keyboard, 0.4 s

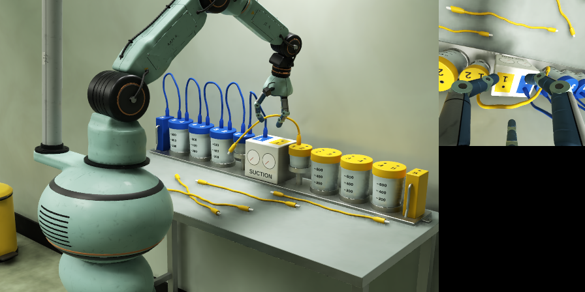R 174 449 1931, -12 98 13, -52 -18 84, 91, tips 0 -34 147, 29 17 146, -81 47 141. Base. Camera 676, 0 27 96, 100 0 0

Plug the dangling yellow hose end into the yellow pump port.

> d1 f16 w6 k1
